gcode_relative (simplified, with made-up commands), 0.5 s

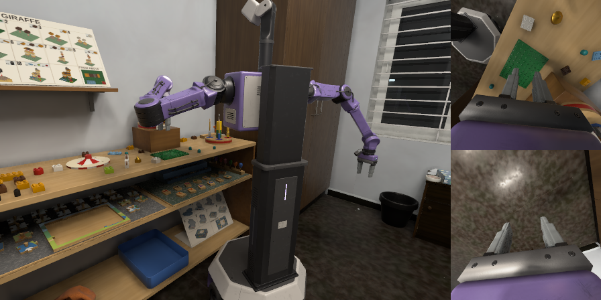R -15 -729 652, 0 0 -100, 100 7 0, 60. L 297 416 931, -3 2 -100, 68 73 0, 30. Base. Camera -897 618 1120, 88 -40 -24, -41 -91 3

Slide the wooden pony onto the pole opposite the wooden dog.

T2 G91 G1 X-61.2 Y120.1 Z-19.0 A5.0 B7.1 C25.5 S30.5
